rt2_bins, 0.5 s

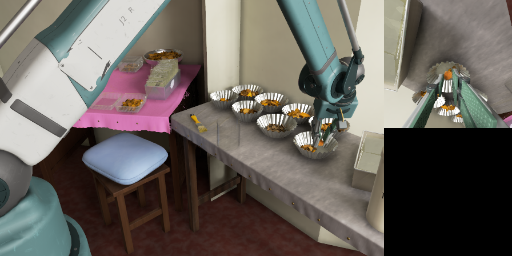R 1000 58 790, 24 31 -92, -76 65 2, 25. Camera 44 -505 1412, 51 71 -48, 79 -61 -5

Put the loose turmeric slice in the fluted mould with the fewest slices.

0 143 134 94 130 129 125 218
